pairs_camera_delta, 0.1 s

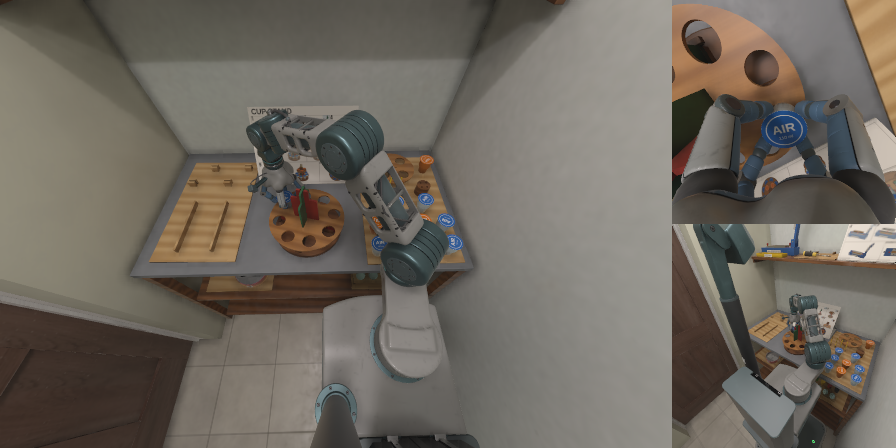R -184 -93 802, 0 54 84, -15 -83 54, 48, tips 0 -32 157, 33 0 158, 0 34 157, -34 0 157. Base. Camera 732, 0 -54 -84

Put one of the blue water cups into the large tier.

position x=+1 y=+5 z=+9 rotation rx=+0.1 ry=-0.1 rz=+0.0 grip=-15 thumb thumb_x=+0 thumb_y=+4 thumb_z=-2 index index_x=-8 index_y=+0 index_z=-3 middle middle_x=+0 middle_y=-5 middle_z=-2 ring ring_x=+6 ring_y=+0 ring_z=-2
